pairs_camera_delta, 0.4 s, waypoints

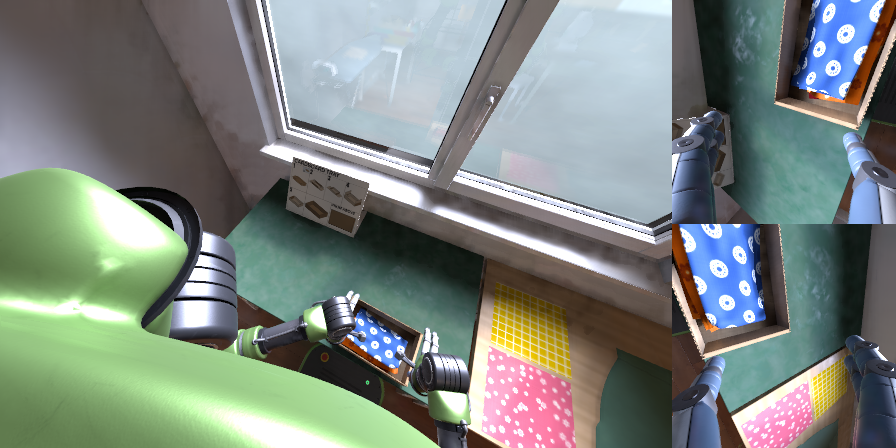R 265 408 701, 27 10 96, 43 -90 -3, 126, tips 0 -75 146, 12 74 146, -12 74 146. L 32 311 766, 24 9 97, -38 92 1, 126, tips 0 75 145, 12 -75 147, -12 -74 147. Base. Camera 1009, 0 -56 -83

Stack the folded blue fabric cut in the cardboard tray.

R: position x=-2 y=+2 z=-3 rotation rx=-0.4 ry=-0.4 rz=+0.2 thumb thumb_x=+0 thumb_y=+1 thumb_z=+0 index index_x=+0 index_y=+0 index_z=+0 middle middle_x=+0 middle_y=+0 middle_z=+0 | L: position x=-3 y=+2 z=-3 rotation rx=-0.3 ry=+0.2 rz=+0.2 thumb thumb_x=+0 thumb_y=-1 thumb_z=+0 index index_x=+0 index_y=+1 index_z=+0 middle middle_x=+0 middle_y=+1 middle_z=+0 | base forward=-77 left=+0 turn_left=+0.0
